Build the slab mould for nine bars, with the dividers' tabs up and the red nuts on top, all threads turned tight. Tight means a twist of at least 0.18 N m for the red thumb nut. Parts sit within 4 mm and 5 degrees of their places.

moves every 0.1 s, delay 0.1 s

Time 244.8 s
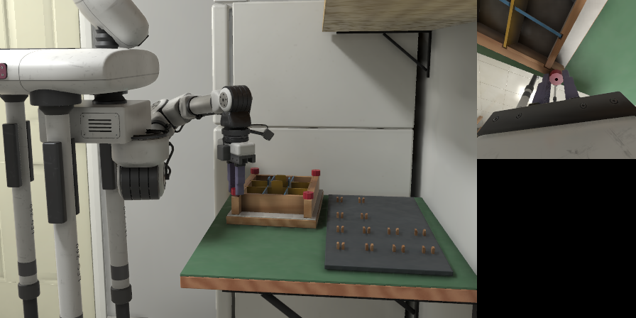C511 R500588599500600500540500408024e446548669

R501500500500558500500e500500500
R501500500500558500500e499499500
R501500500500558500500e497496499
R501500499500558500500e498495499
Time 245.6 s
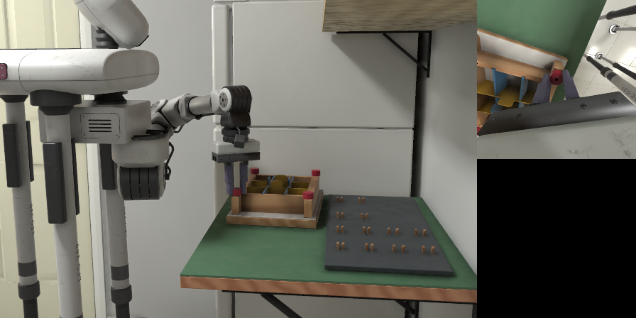C511 R500588599500600499401500487024e446549670

R501500499500558500500e502501500
R501500499500558500500e501500500
R501500499500558500500e500498500
R500500499500558500500e499496499
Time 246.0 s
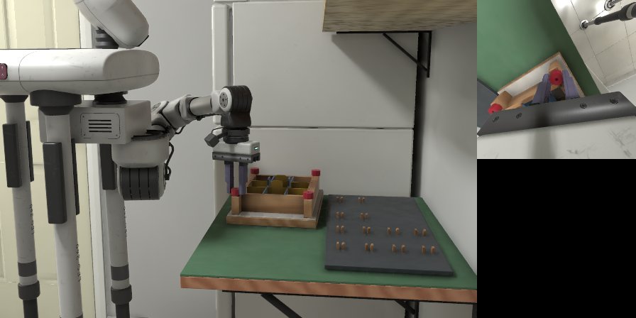C511 R500588599500600499419500559024e446550670

R500500499500558500500e499496499
R500500499500558500500e499497499
R500500499500558500500e504504501
R500500500500558500500e507509502
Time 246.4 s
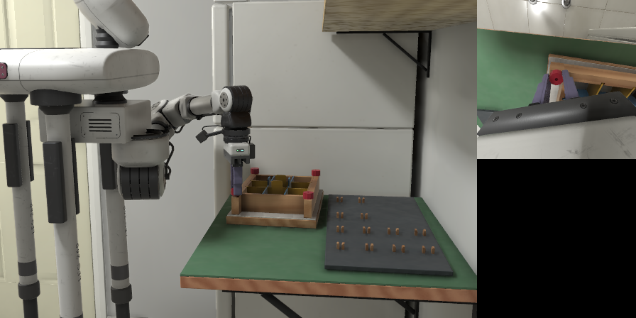C511 R500588599500600499504501600024e447550670

R500500500500554500510e514518504
R501500500500534500508
hold
R500500499500502500500
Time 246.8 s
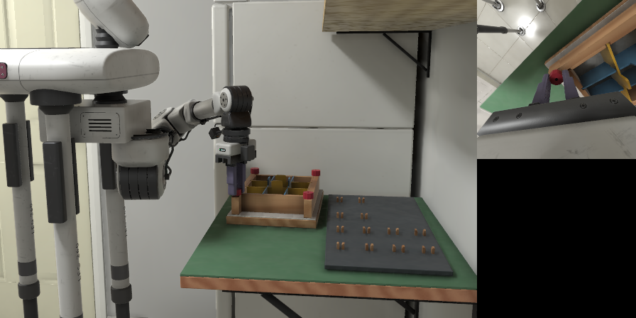C511 R500588599500600499562501579032e451555671

R500500499500496500500
R500500500500476500500e486482497
R500500500500454500500
R499499500500444500500e471461488
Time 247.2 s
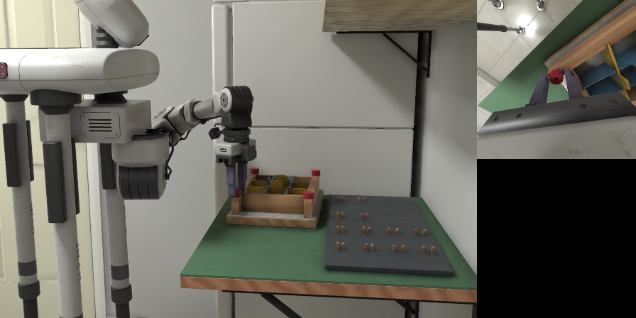C511 R500588599499600499541501591032e446548669

R499500501500442500500
R500500501500442500500e484478491
R500500500500442500500e496494498
R500500500500442500500e500501501
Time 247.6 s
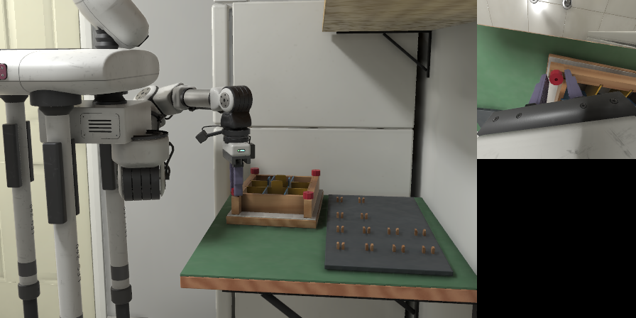C511 R500588599500600500467500594032e439538665

R500500500500442500500e499501501
R500500499500442499500e499500500
R500500500500442499500e498500500
R500500500500442500500e501502501
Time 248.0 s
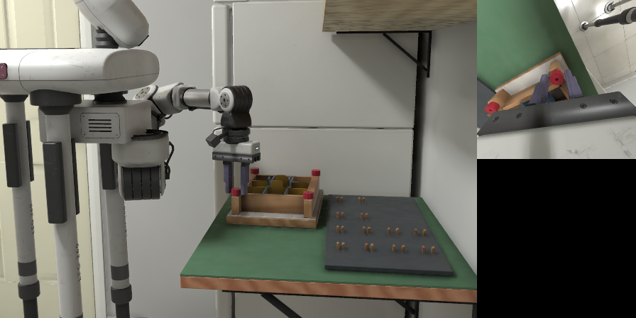C511 R500588598500600500403500525032e439538665

R500500500499442500500e501502500
R500500500500442500500e500500500
R500500500500442500500e498497499
R500500500500442500500e501501501
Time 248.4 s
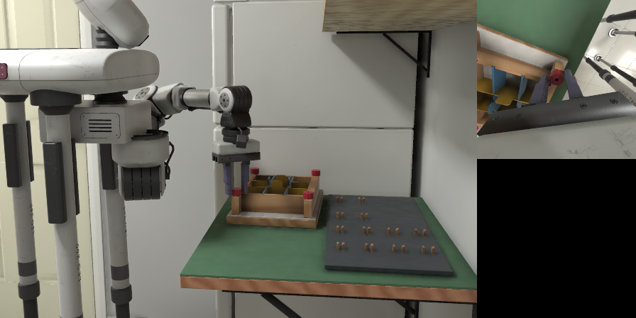C511 R500588599500600500412500452032e439538665

R500500500500442500500e501502501
R500500500500442500500e499498499
R500500500500442500500e498497499
R500500500500442500500e501500500
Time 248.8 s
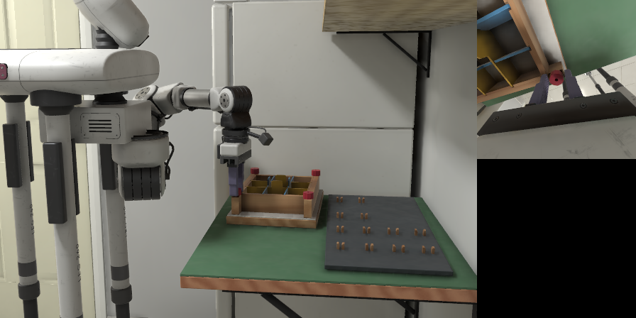C511 R500588599500600500480500402032e439538665

R500500500500442500500e501502501
R500500500500442500500e501501500
R500500500500442500500e501501501
R500500500500442500500e502502501
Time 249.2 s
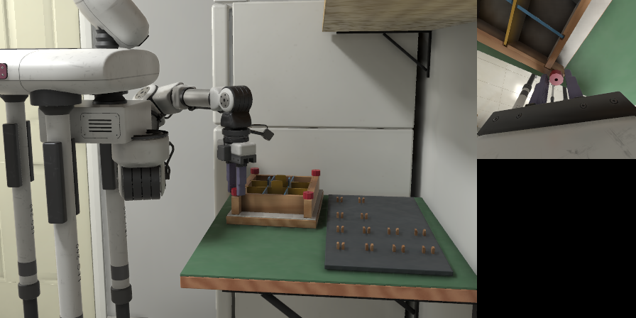C511 R500588599500600499562500422032e439538665

R500500500500442500500e502503501
R500500500500442500500e501500499
R500500500500446500494e499497498
R500500500500466500500e499497498
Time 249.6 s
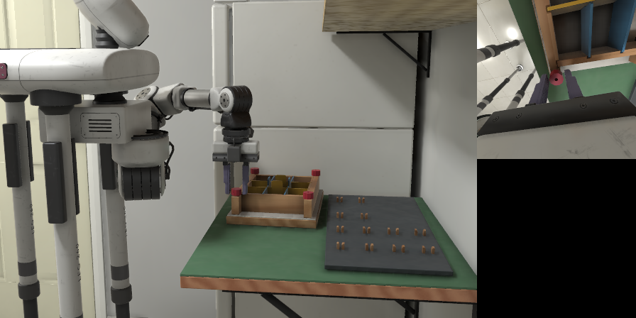C511 R500588599500600499600500497032e439538666

R500500500500488500500
R500500500500498500494
R500500500500500500494
hold
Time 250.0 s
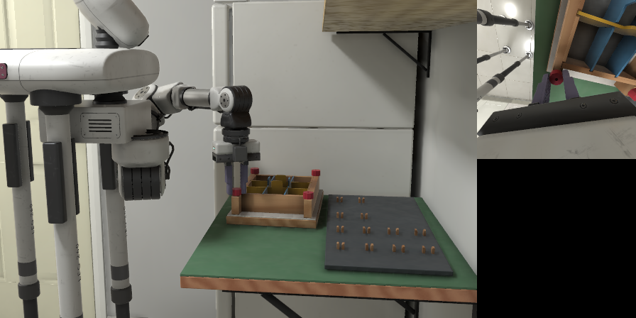C511 R500588599500600499596500528025e438537665

hold
R500500500500500500494
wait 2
R500500500500524500500
R500500500500549500500e524534513
R501500500500558500500e524533512
R501500500500558500500e510513504
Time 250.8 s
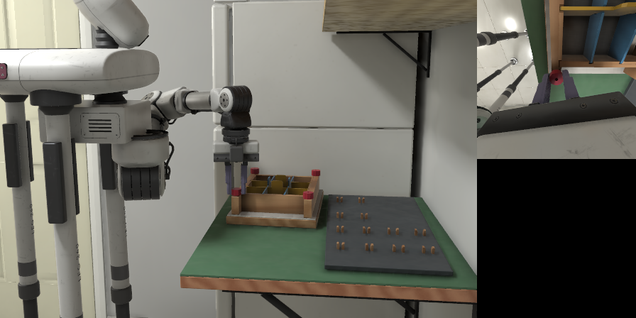C511 R500588599500600499600500492024e443544668

R501500500500558500500e501500500
R501500500500558500500e501500500
R501500500500558500500e502502501
R501500500500558500500e502502501
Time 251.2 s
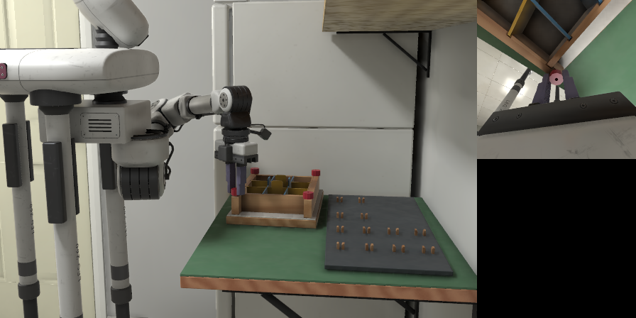C511 R500588599500600499549500413024e446548669

R501500500500558500500e501501500
R501500500500558500500e500500500
R501500499500558500500e500499500
R501500499500558500500e500498500
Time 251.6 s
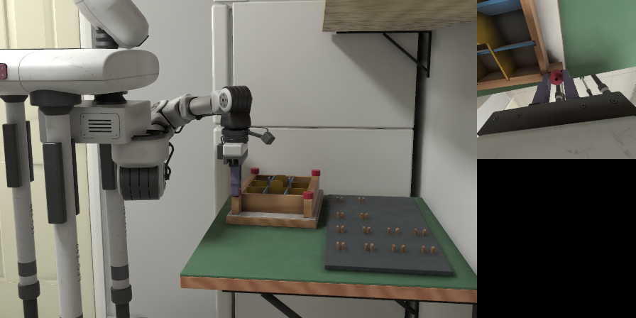C511 R500588599500600500465499406024e446549669

R501500499500558500500e502500500
R501500499500558500500e498497500
R501500499500558500500e498497500
R501500499500558500500e500500501
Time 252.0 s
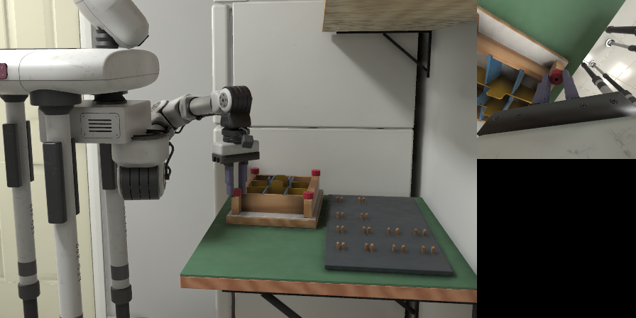C511 R500588599500600500410500456024e446549669

R501500499500558500500e502502501
R501500499500558500500e502502501
R501500499500558500500e501501501
R501500499500558500500e500499500
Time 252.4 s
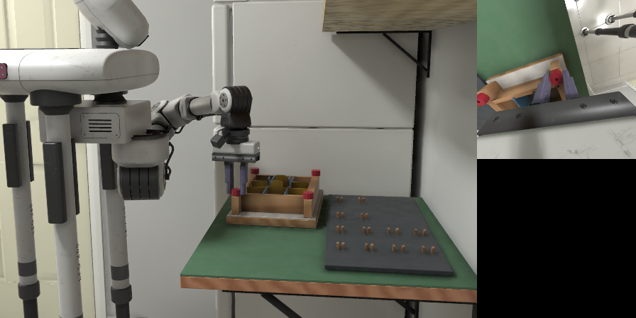C511 R500588599500600499413500550024e446549670

R501500499500558500500e500498500
R500500499500558500500e500499500
R500500499500558500500e501500500
R500500499500559500500e505507502
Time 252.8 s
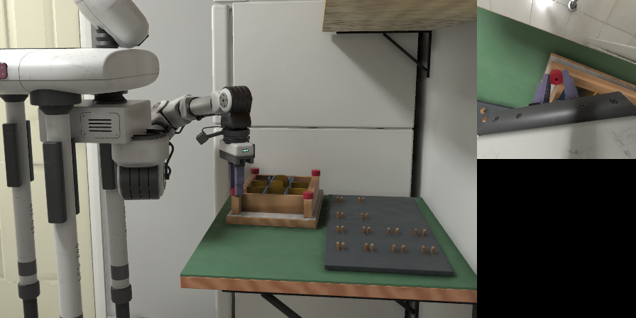C511 R500588599500600499482501598024e447549670

R501500499500558500500
R501500499500554500510e524530505
R501500499500534500508
R501500499500512500500
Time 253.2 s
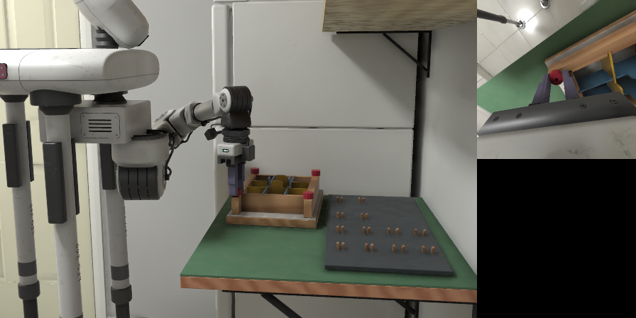C511 R500588599500600499558501581024e454559671

hold
R500500500500496500500
R499500501500476500500
R499500501500454500500e477469494
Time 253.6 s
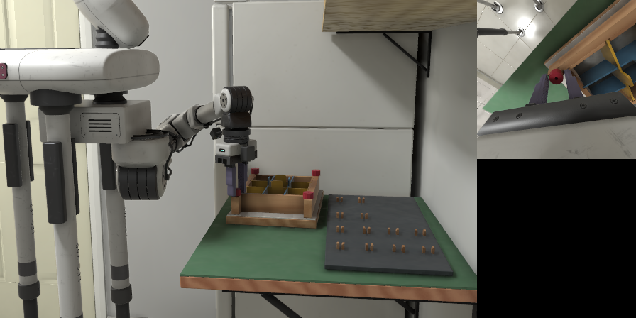C511 R500588598500600499560501580032e454559671

R500500500500444500500
R500499500500442500500e472459488
R500500500500442500500
R500500500499442500500e483477490
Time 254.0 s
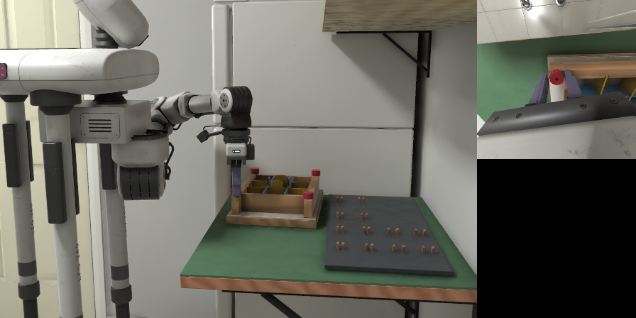C511 R500588599500600500488500599032e443544668

R500500500499442500500e493494497
R500500500500442500500e498500501
R500500500500442500500e500500500
R500500500500442500500e501503501
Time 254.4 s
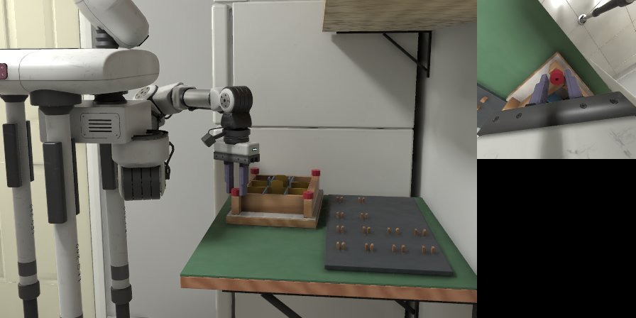C511 R500588599500600499411500545032e439538665

R500500500500442500500e501503501
R500500500500443500500e500500500
R500500500500442500500e499498500
R500500500500442500500e501502501
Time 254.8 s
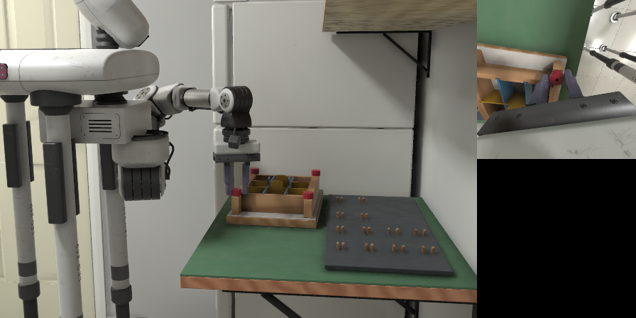C511 R500588599500600499408500462032e439538665

R500500500500442500500e501503501
R500500500500442500500e499499500
R500499500500442500500e498496499
R500500500500442500500e501501500
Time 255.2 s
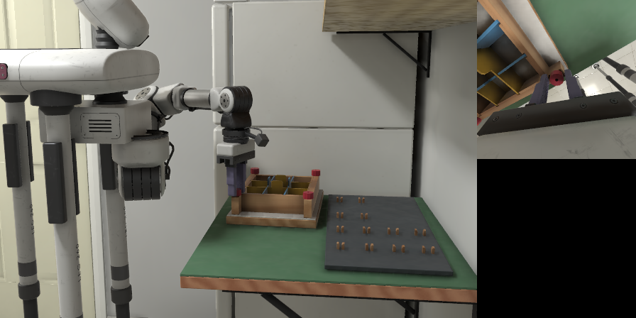C511 R500588599500600499470499405032e439537665

R500500500500442500500e502502500
R500500500500442500500e500500500
R500500500500442500500e499498499
R500500500500442500500e500499499
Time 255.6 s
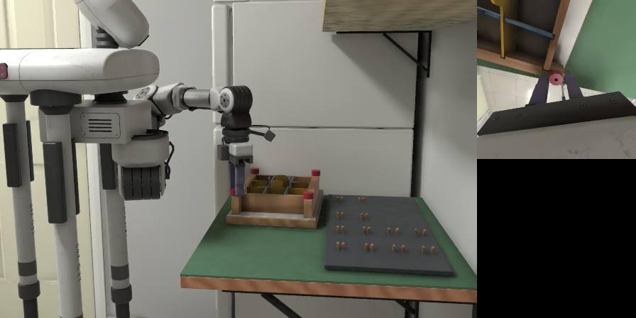C511 R500588599500600499544499410032e439538665

R500500500500442500500e500500500
R500500500500442500500e502502501
R500500500500442500500e502502501
R500500500500446500494e500499499
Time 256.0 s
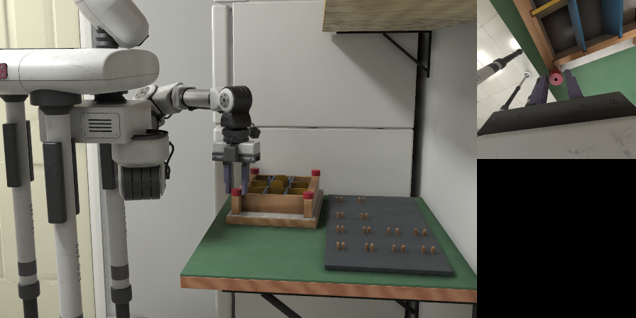C511 R500588599500600499599500486032e439538666

R500500500500466500500e499498499
hold
R500500500500498500494
hold
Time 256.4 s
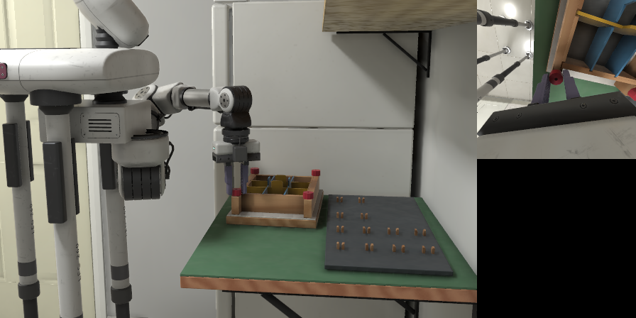C511 R500588599500600499596500527025e439537665

hold
hold
R500500500500500500494
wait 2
R500500500500524500500
R501500500500549500500e524535514
R501500500500558500500e523533512
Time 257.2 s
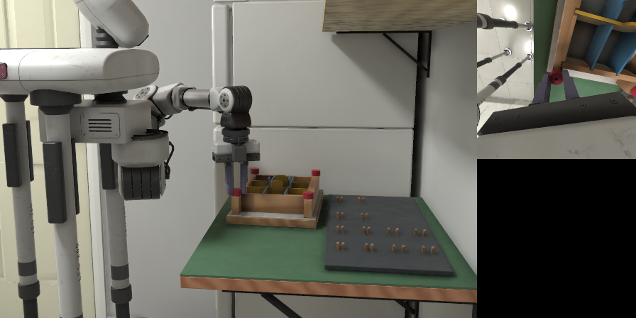C511 R500588599500600499600500503024e443545668

R501500500500558500500e514518505
R501500500500558500500e502501500
R501500500500558500500e499497499
R501500500500558500500e501500500
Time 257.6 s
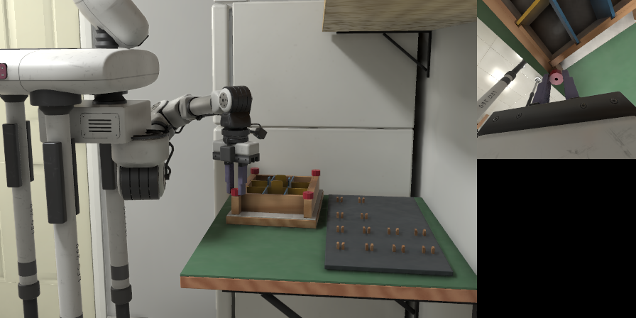C511 R500588599500600499567500426024e446548669

R501500500500558500500e502501500
R501500500500558500500e501500500
R501500500500558500500e500499500
R501500499500558500500e500499500
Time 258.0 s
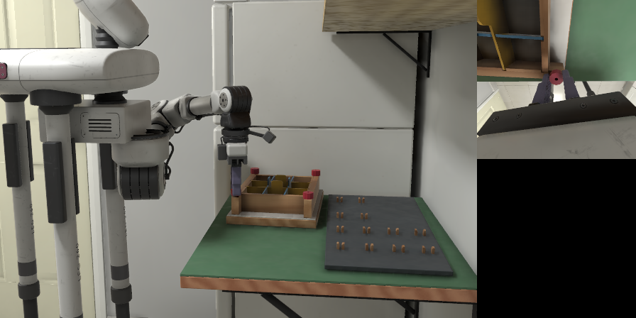C511 R500588599500600499487499401024e446549670

R501500499500558500500e501500500
R501500499500559500500e501501501
R501500499500559500500e502501501
R501500499500558500500e499497500
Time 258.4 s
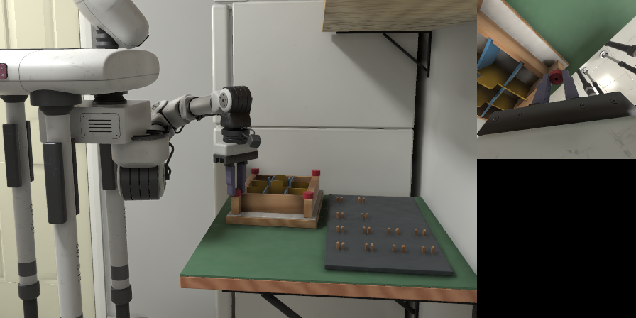C511 R500588599500600499422499437024e446549670

R501500499500558500500e498496499
R501500499500558500500e500499500
R501500499500559500500e502500500
R501500499500559500500e501499500
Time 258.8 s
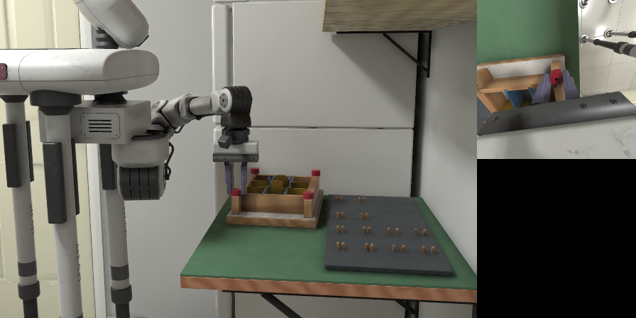C511 R500588599500600500404500529024e446549670

R501500499500558500500e500499500
R501500499500558500500e500499500
R500500499500558500500e501500500
R500500499500558500500e501501501
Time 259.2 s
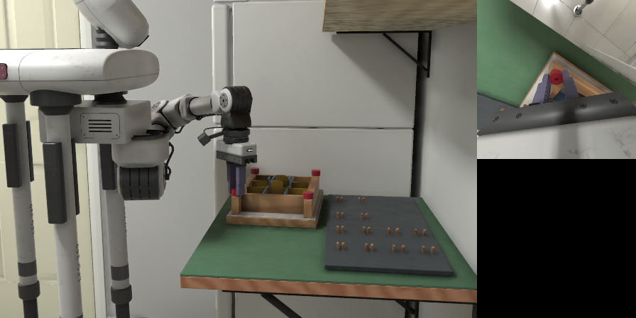C511 R500588599500600500461500592024e446549669

R500500499500559500500e506507502
R500500499500559500500e516520504
R501500499500554500510
R501500499500533500508
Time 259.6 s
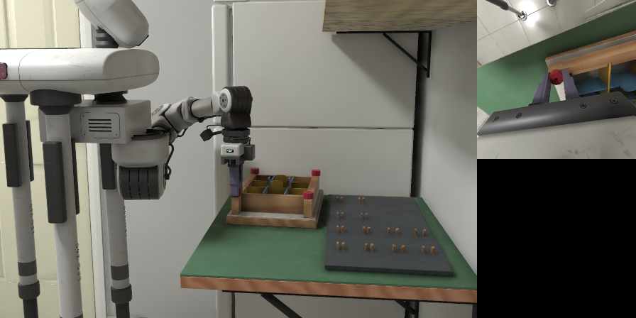C511 R500588599500600500545501589024e452557671

R501500499500512500500
hold
hold
hold
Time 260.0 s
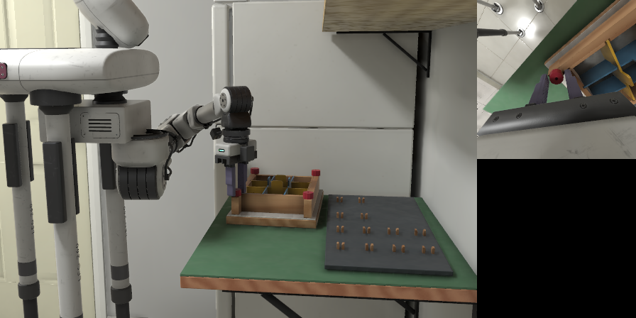C511 R500588598500600500562501578032e454559671

R499500501500496500500
R499500501500477500500e486482497
R500500500500456500500
R500500500500446500500e473463492
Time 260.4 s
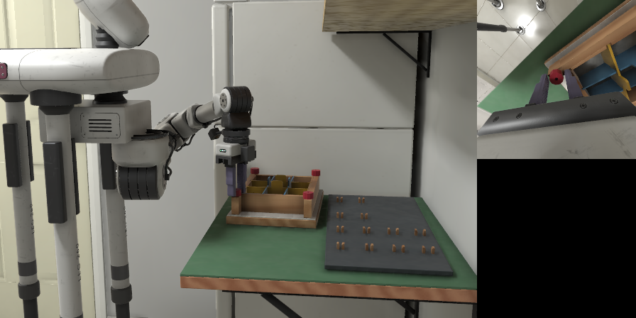C511 R500588599500600500542500591032e449552670

R500500500500444500500
R500500500500444500500e473462487
R500500500499445500500e482477491
R500500500500445499500e494495498
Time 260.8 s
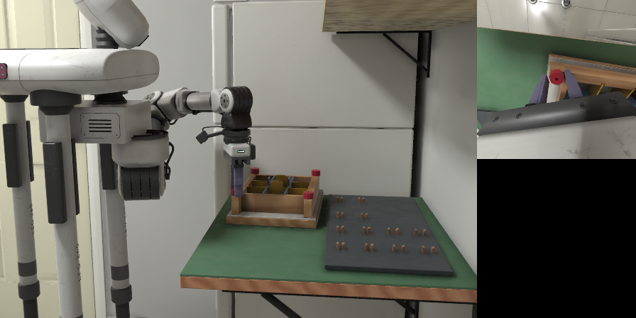C511 R500588599499600500460500592032e439538666

R500500500500444500500e498500500
R500500500500444500500e500501501
R500499500500444500500e498498500
R500500500500444500500e498498500
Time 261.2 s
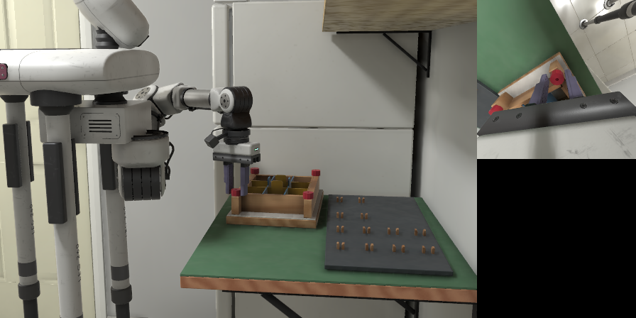C511 R500588599500600500405500532032e439538665

R500500500500448500494e499500500
R500500500500468500500
R500500500500488500500
hold
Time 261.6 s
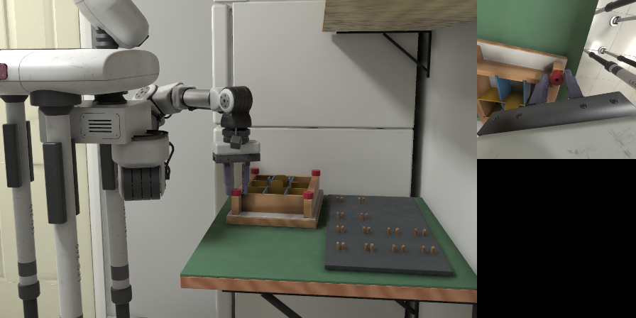C511 R500588599500600500404500473028e438537665

R500500500500500500494
hold
hold
hold
R501500500500524499494
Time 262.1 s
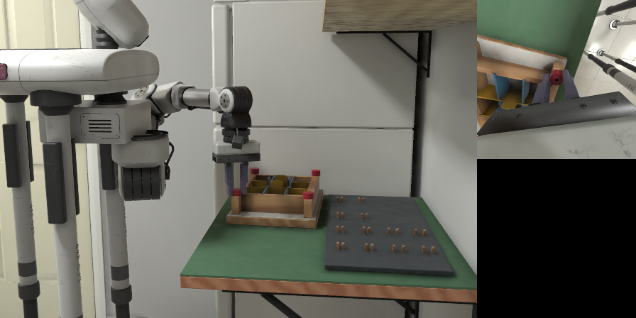C511 R500588599500600500404499472024e438537665

R501500500500548499500
R501500500500557500500e527538514
R501500500500558500500e516523508
R501500500500559500500e505509504
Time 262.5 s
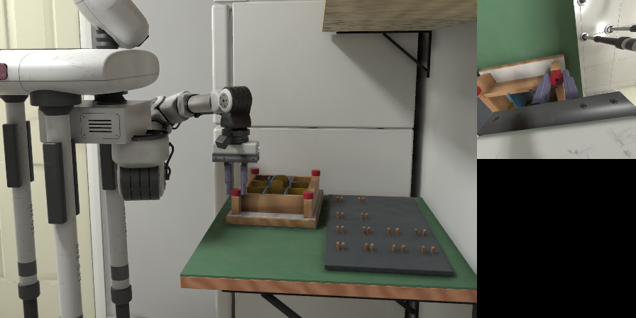C511 R500588598500600500403500525026e445547669

R501500500500556500494e499499500
R501500500500536500494e497496499
R501500500500514500500
hold
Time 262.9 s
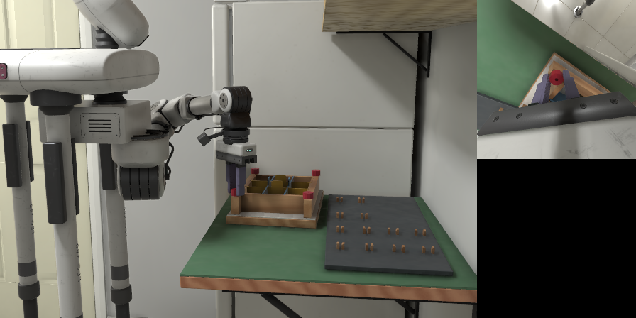C511 R500588599499600500443500582026e446548669

hold
hold
hold
R501500499500502500514
hold
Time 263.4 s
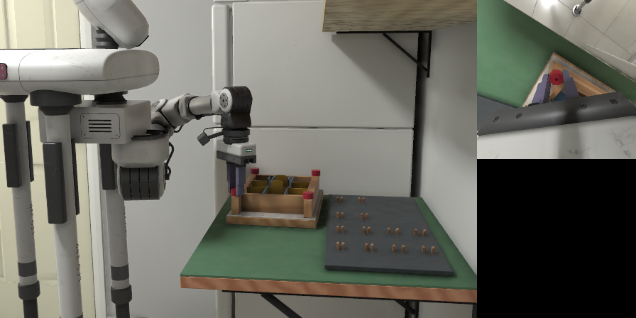C511 R500588599499600500445500583025e446548669

hold
hold
hold
hold
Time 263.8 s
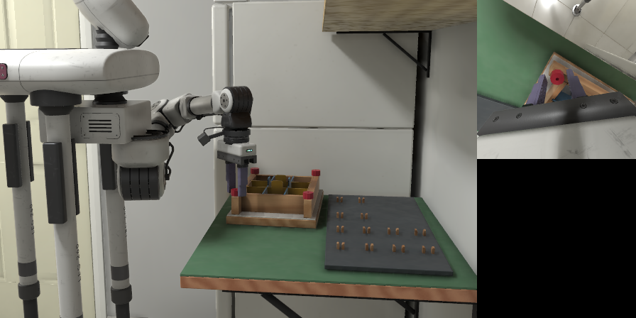C511 R500588598499600499446500584039e446548669

hold
hold
R500489500
R500476500
R500467500e499484496
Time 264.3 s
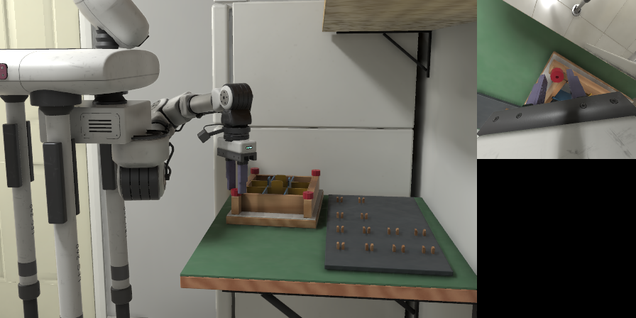C511 R500583598500600500446500584039e447546669

R500463500e499481494
R500467500
R500475500500500500500
R500487500
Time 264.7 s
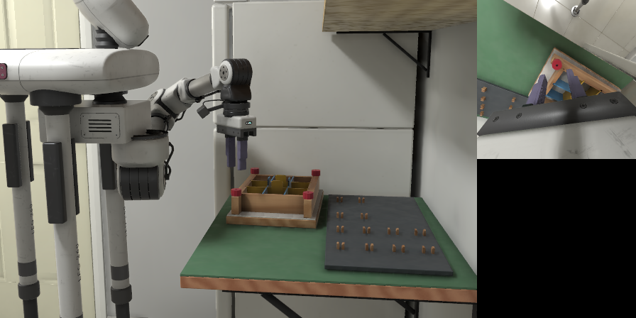C511 R500569598500600499446500584039e447540666

R500496500
hold
hold
hold
